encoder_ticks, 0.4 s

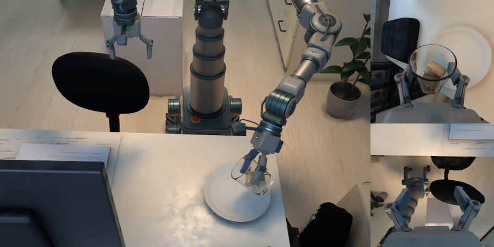R joints 114 58 -94 111 104 -97 54, 447 -270 1022, 0 0 -100, 0 -100 0, 96. L joints 82 20 -90 57 -103 37 -46, 756 68 836, 57 -38 -73, -81 -16 -56, 75. Torso joints 301. Camera 1380 -116 1700, -69 1 -72, 1 100 0
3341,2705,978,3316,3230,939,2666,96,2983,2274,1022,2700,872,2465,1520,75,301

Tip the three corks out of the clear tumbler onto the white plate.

3341,2706,979,3317,3230,939,2666,96,2995,2262,999,2606,856,2474,1424,66,301
